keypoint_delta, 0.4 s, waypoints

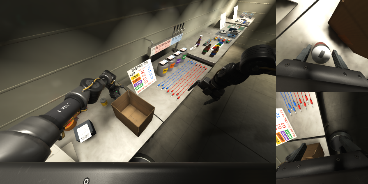R 369 452 347, -16 97 18, 66 24 -71, 110. L -183 712 521, 24 97 -4, -14 0 -99, 70. Base. Head 0 50. Camera 785, 0 77 64, 100 0 0

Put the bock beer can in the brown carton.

R500500500497499503503501497 L500512501502499517497499483 B500500500 E499500
